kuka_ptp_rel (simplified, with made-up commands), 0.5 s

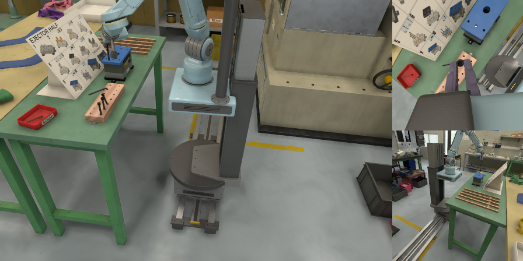R joints -59 16 -22 117 -64 66 99, 453 168 1079, 44 -51 -74, -76 -65 -1, 11. Torso joints 514. Base. Camera 8 1348 1597, 3 -78 -63, -100 -7 4

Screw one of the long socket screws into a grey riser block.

PTP_REL {A1 -0.14, A2 0.04, A3 0.05, A4 -0.05, A5 -0.05, A6 0.19, A7 0.06}
GRIP(0.0)
SET_base({forward -7.6, left -111.9, turn_left 0.07})
